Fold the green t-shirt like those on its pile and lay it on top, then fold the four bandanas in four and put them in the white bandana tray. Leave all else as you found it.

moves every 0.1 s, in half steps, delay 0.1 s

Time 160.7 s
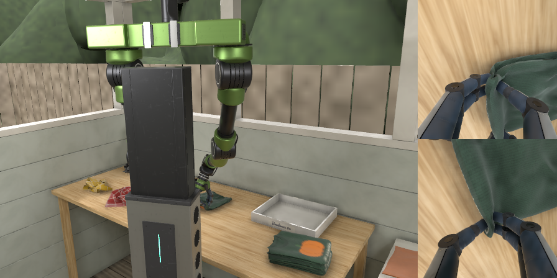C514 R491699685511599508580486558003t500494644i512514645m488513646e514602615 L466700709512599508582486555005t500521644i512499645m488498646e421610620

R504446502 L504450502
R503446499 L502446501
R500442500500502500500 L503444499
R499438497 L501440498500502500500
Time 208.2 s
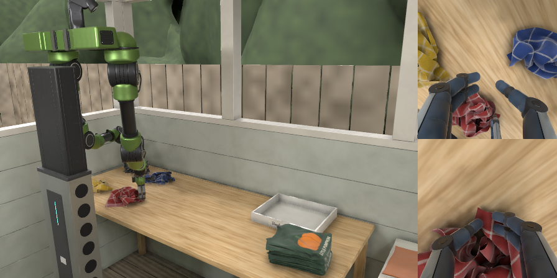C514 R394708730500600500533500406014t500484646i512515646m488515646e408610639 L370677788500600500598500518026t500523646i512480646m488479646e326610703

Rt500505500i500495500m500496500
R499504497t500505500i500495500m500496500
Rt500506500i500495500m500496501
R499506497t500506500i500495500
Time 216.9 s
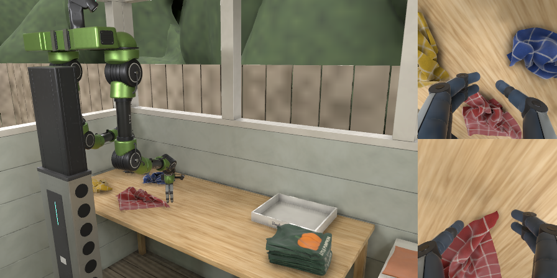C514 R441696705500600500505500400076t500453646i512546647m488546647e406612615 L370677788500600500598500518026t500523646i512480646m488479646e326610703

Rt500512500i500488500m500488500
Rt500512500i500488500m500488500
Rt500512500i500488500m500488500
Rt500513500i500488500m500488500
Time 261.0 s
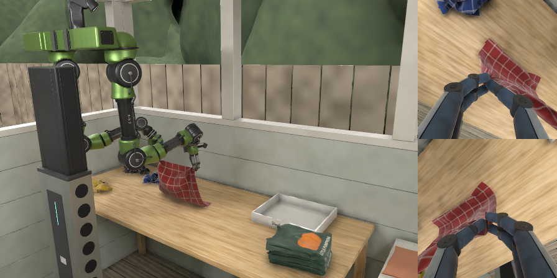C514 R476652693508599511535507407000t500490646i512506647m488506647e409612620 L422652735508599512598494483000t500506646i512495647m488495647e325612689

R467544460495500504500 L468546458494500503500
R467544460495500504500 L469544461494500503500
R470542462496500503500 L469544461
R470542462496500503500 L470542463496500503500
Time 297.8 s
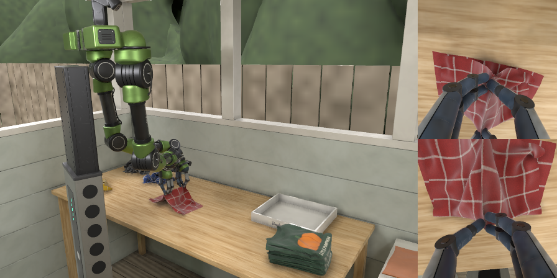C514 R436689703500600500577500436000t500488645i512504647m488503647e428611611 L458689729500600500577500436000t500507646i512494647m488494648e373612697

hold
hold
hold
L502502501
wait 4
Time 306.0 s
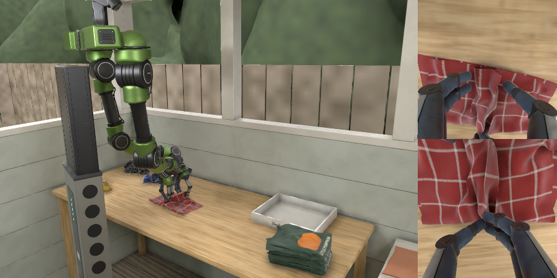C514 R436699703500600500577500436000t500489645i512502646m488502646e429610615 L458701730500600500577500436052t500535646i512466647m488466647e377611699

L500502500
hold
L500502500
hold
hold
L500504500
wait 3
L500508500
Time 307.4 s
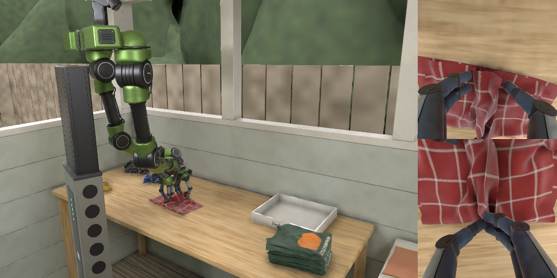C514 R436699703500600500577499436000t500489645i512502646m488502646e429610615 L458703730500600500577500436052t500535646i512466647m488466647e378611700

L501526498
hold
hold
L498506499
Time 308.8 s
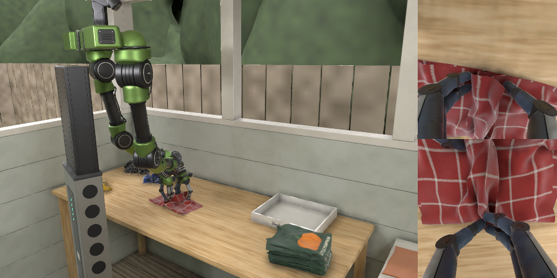C514 R436699703500600500577499436000t500489645i512502646m488502646e429610615 L459707729500600500577500436052t500535645i512465647m488466647e380610702

L498510499t500501500
L498508499
hold
Lm500499500
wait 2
Lt500496500i500505500m500505500
Lt500495500
hold
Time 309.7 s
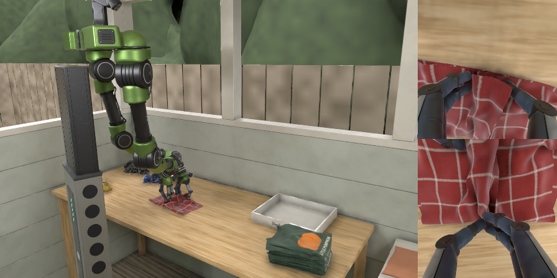C514 R436699703500600500577499436000t500489645i512502646m488502646e429610615 L459708729500600501577500436050t500534645i512466646m488467647e380610701

Lt500495500i500505500m500505500
Lt500496500i500505500m500505500
Lt500496500m500505500
Lt500496500i500505500m500505500
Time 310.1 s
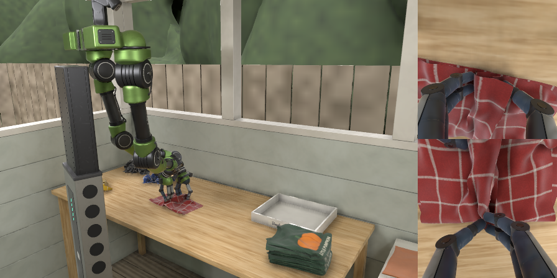C514 R436699703500600500577499436000t500489645i512502646m488502646e429610615 L459708729500600500577500436040t500529645i512471646m488472647e380610702

Lt500496500m500505500
L498510499t500496500i500504500m500505500
Lt500496500i500504500m500505500
Lt500496500i500504500m500505500
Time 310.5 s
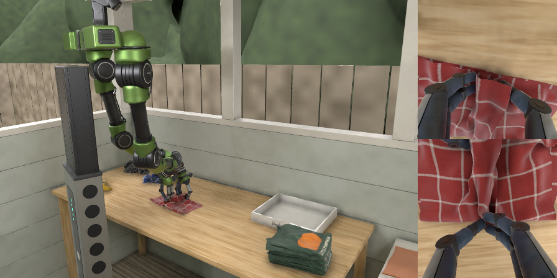C514 R436699703500600500577500436000t500489645i512502646m488502646e429610615 L459708729500600500577500436033t500526645i512475646m488476646e380610702

L496508500t500496500i500504500m500505500
L496508500t500496500i500504500m500505500
Lm500504500
Lt500496500i500504500m500505500
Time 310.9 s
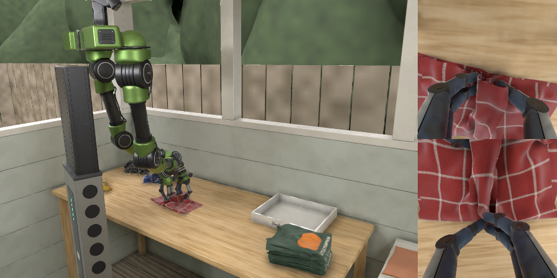C514 R436699703500600500577500436000t500489645i512502646m488502646e429610615 L459708730500600500577500436024t500522645i512480646m488482646e381610702

Li500503501
L496510498t500497501i500503501m500504501
Lt500497501i500504501m500504501
Lt500496500i500504500m500505500
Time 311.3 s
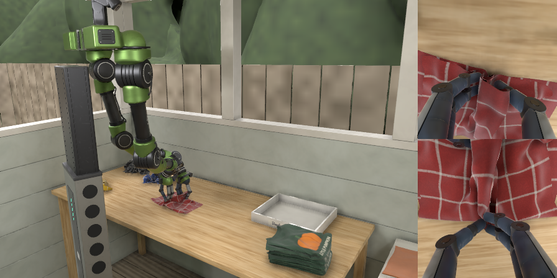C514 R436699703500600500577500436000t500489645i512502646m488502646e429610615 L459707730500600500577500436018t500519645i512483646m488485647e381610702

L496510498t500495500i500505500m500506500
Lt500495500i500505500m500506500
Lt500496500i500504500m500505500
Lt500496500i500504500m500505500
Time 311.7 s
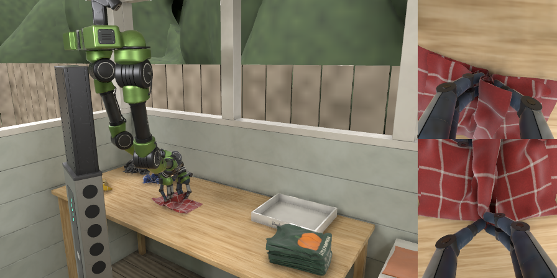C514 R436699703500600500577500436000t500489645i512502646m488502646e429610615 L459707729500600500577500436006t500514645i512489646m488491647e381610702

Lt500496500i500504500m500505500
Lt500496500i500504500m500505500
Lt500501500i500505500m500503500
Lt500501500i500505500m500501499
L496510498i500506500
L496508498i500506500
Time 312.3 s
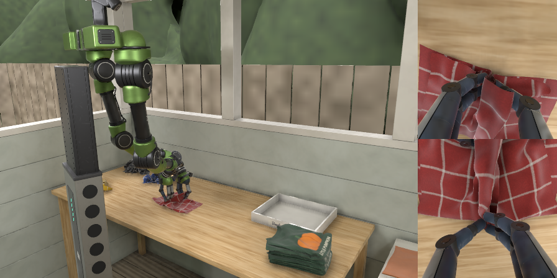C514 R436699703500600500577499436000t500489645i512502646m488502646e429610615 L459707730500600500577500436003t500513646i512493647m488494647e380610702

Lt500497499i500502499m500503499
Lt500493498i500504498m500506498
L498510499t500490496i500506496m500509496
Lm500508497
Lm500508497
hold
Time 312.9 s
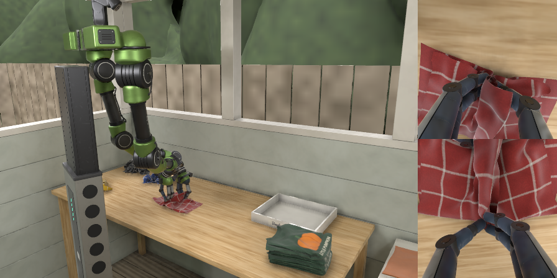C514 R436699703500600500577499436000t500489645i512502646m488502646e429610615 L459708730500600500577500436000t500512645i512495646m488495647e381610702

hold
hold
hold
L496510498
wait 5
L496508498
hold
hold
L498510499
hold
hold
hold
hold
L496508498
hold
hold
hold
R500494500 L496498498
R500484500 L496488498
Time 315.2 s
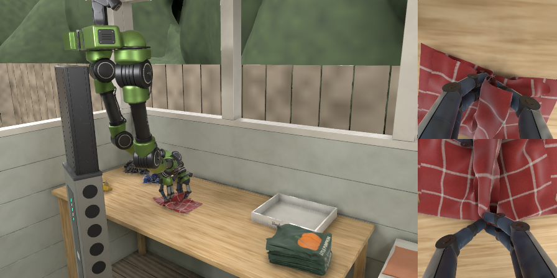C514 R436699703500600500577499436000t500489645i512502646m488502646e429610615 L459708730500600500577500436000t500512645i512495646m488495647e381610702

R500474500 L496474498
R500468500 L498462499500498500500
R500464500 L496454498
R500460500 L496450498
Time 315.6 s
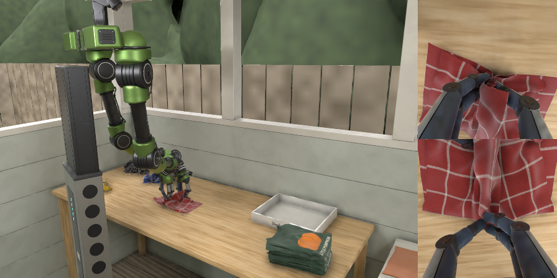C514 R436696703500600500577500436000t500489645i512502646m488502646e429611614 L459704729500600500577500436000t500511644i512495646m488496646e379611700

R500460500 L497450501
R500460500 L497452501
R500466500 L497458501497500501500
R500470500 L498464499
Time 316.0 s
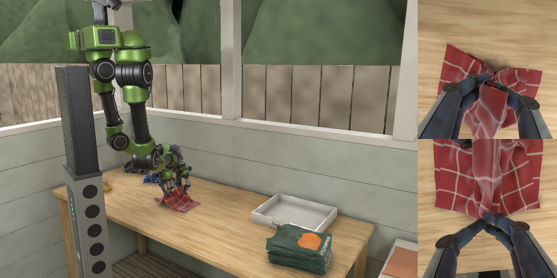C514 R436689703500600500577500436000t500489645i512502646m488502646e428611612 L458697729500600500577500437000t500511644i512495646m488496646e375611698

L498476499
R500490500 L498488499500500500500
L498496499
hold
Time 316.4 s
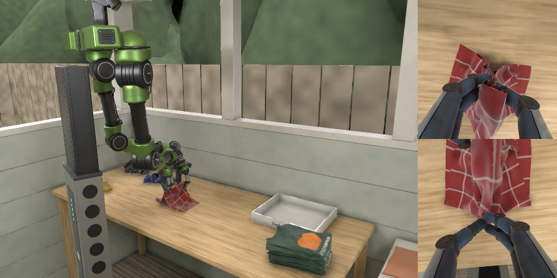C514 R437685703500600500577500436000t500489645i512502646m488502646e428611611 L458692729500600499577500437000t500511644i512495646m488496646e374611698

hold
hold
R498500499 L500500500
R498490499 L500488500
R498476499 L500476500
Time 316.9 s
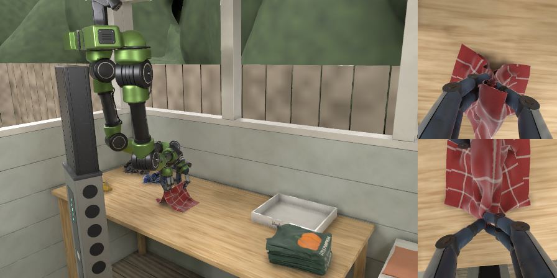C514 R437685703500600500577500436000t500489645i512502646m488502646e428611611 L458692729500600499577500437000t500511644i512495646m488496646e374611697

R500462500 L500462500
R500452500 L500454500
R500446500 L500446500
R498440499 L500440500
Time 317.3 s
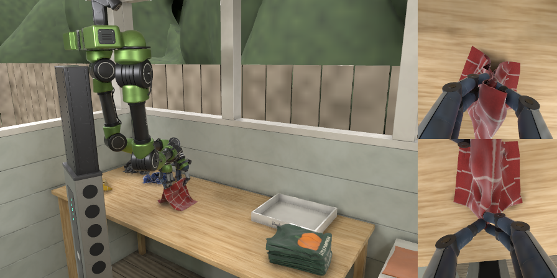C514 R436678703500600500577500436000t500489645i512502646m488502646e428611610 L458685729500600500577500437000t500511644i512495646m488496646e372612697

R498434499 L500434500
R498432499 L500430500
R498430499 L500430500
R498432499 L499432502
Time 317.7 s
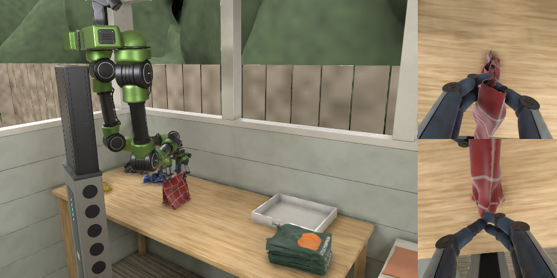C514 R436669703500600500577500436000t500489645i512502646m488502646e428611609 L458675729500600500577500437000t500511644i512495646m488496646e371612696

R498438499 L500436500
R499442502 L500442500
R499450502 L500448500
R499456502 L500454500
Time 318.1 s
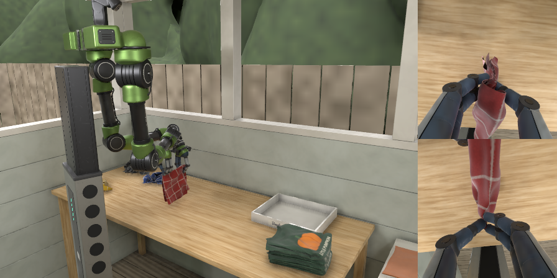C514 R436659703500600500577500436000t500489645i512502646m488502646e428611609 L458665729500600500577500437000t500511644i512495646m488496646e371612696

R498470499 L500468500
hold
hold
hold
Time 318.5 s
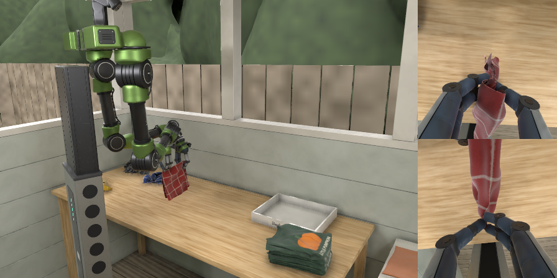C514 R436654703500600500577500436000t500489645i512502646m488502646e428611610 L458660729500600499577500437000t500511644i512495646m488496646e371612696

hold
hold
hold
hold
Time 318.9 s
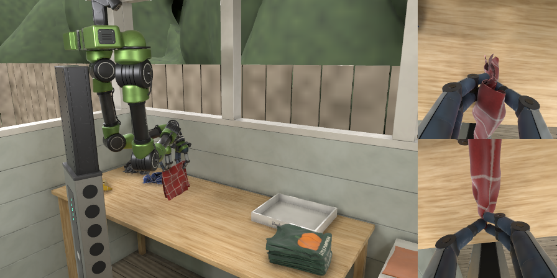C514 R436654703500600500577500436000t500489645i512502646m488502646e428611610 L458660729500600499577500437000t500511644i512495646m488496646e371612696

hold
R509486516 L507488517
R519472533500498500500 L515472535500498500500
R531454553 L527456555
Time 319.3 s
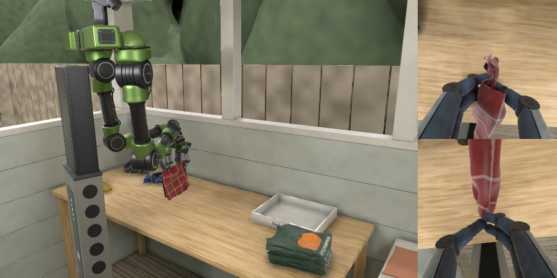C514 R437652705500600500577500436000t500489645i512502646m488502646e429611612 L459659731500600500578500437000t500511644i512495646m488496646e373612697

R537446563499496502500 L532446567500496500500
R545436574500496500500 L538436577500496500500
R548428580500494500500 L541428585500494500500
R550424585 L545424590
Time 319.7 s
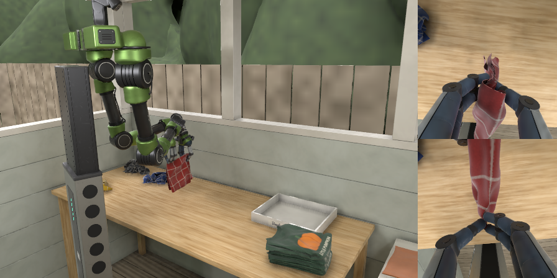C514 R443645714500600500578500438000t500489645i512502646m488502646e431609621 L464651740500600499579500438000t500511644i512495646m488496646e379611702

R552422586500494500500 L544422591500494500500
R549426583 L544426589
R546430576500496500500 L540430582502494501500
R539438568500496500500 L535438571
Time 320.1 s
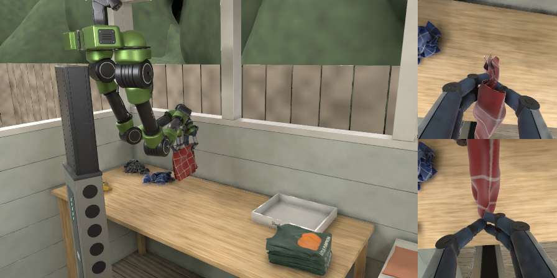C514 R451633727500600499580500440000t500489645i512502646m488502646e438603637 L471639754500600499580499440000t500511644i512495646m488496646e390607712

R533446558 L529448561502496501500
R522462539 L519464542
hold
hold
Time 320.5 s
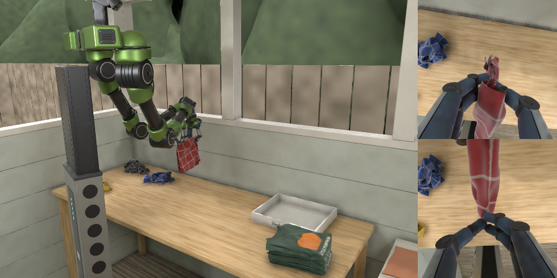C514 R456625736500600499581500441000t500489645i512502646m488502646e442596648 L475631764500600500581500442000t500511644i512495646m488496646e398602720

hold
hold
hold
hold
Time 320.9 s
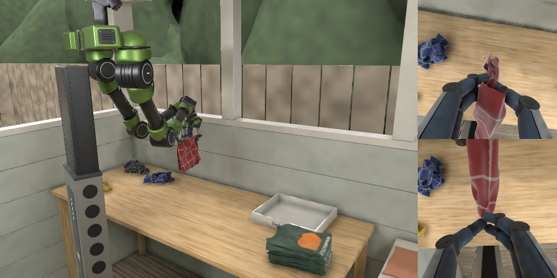C514 R456624736500600499581500441000t500489645i512502646m488502646e443596649 L476631764500600500582500442000t500511644i512495646m488496646e399601721

hold
hold
L497500496
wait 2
L498500499498500499500
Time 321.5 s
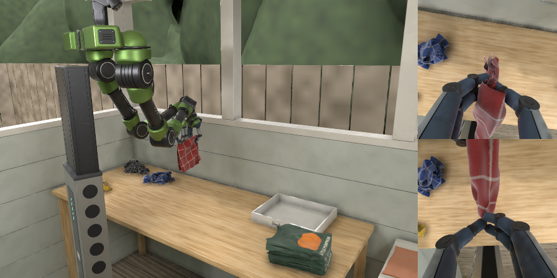C514 R456624736500600500581500441000t500489645i512502646m488502646e443596649 L476631764500600500581500442000t500511644i512495646m488496646e399601721

hold
hold
hold
B501498500
B503493500
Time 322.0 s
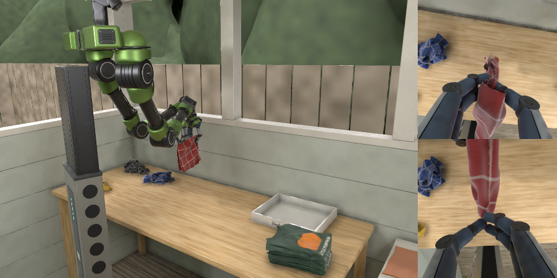C514 R456624736500600500581500441000t500489645i512502646m488502646e443596649 L476631764500600499581500442000t500511644i512495646m488496646e399601721

B506486499
B510478499
B513470499
B516463498
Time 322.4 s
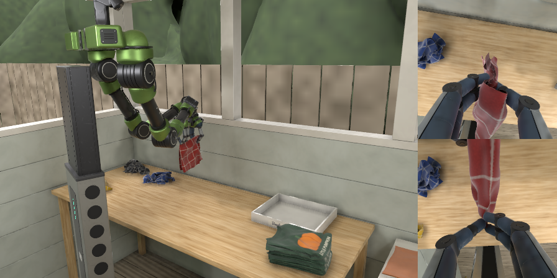C514 R460624734500600499581499441000t500489645i512502646m488502646e447596646 L480631761500600499581499442000t500511644i512495646m488496646e404601718

B519457498
B522451498
R499500497 B524446498
B526441497
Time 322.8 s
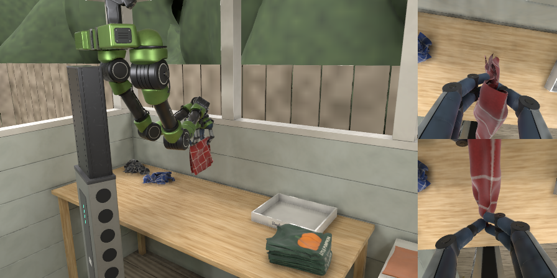C514 R477624722500600499581500441000t500489645i512502646m488502646e463596635 L497631750500600499581499442000t500511644i512495646m488496646e420601707

B527437497
B529434497
B529433498
B530432498
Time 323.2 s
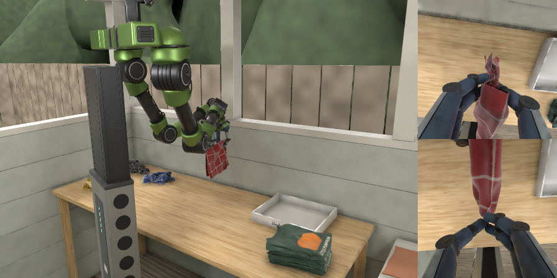C514 R501624706500600499580500440000t500489645i512502646m488502646e486596619 L521631733500600499581499441000t500511644i512495646m488496646e443601691

B530432497
B530433497
B528435497
B527438497
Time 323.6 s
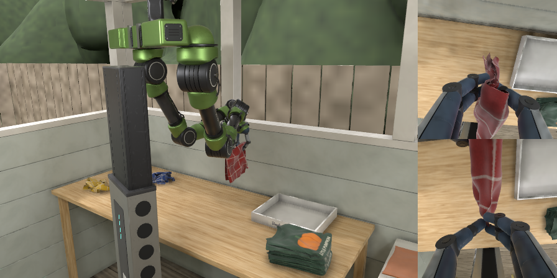C514 R527624688500600500580500440000t500489645i512502646m488502646e512596601 L547631715500600499580500440000t500511644i512495646m488496646e469601673

B526441497
B524446498
B521451498
B519457498
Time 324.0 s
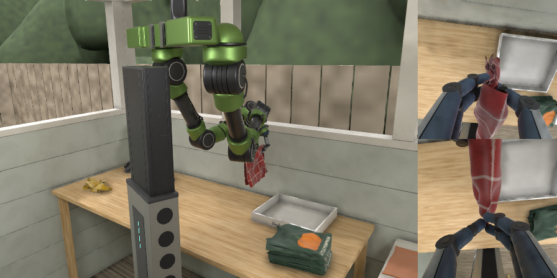C514 R550624671500600500579500439000t500489645i512502646m488502646e534596585 L570631698500600499580500440000t500511644i512495646m488496646e492601658

B516463498
B513470499
B510477499
B507485500
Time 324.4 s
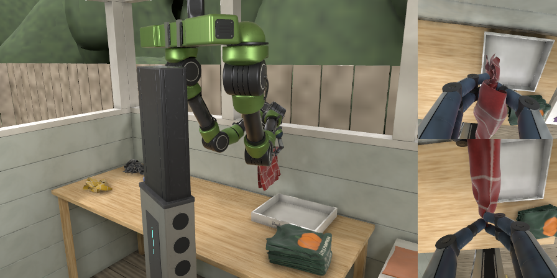C514 R564624661500600500579500439000t500489645i512502646m488502646e548596574 L585631687500600499579500439000t500511644i512495646m488496646e506601647

B503493500
hold
hold
hold
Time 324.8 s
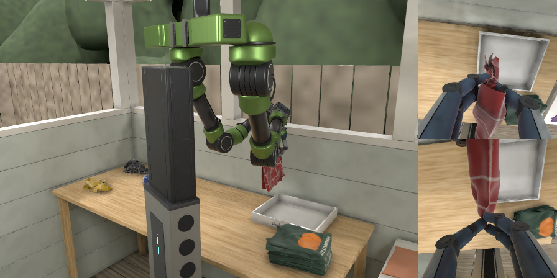C514 R568624658500600500579500438000t500489645i512502646m488502646e551596572 L588631685500600499579500439000t500511644i512495646m488496646e510601645

hold
hold
hold
hold
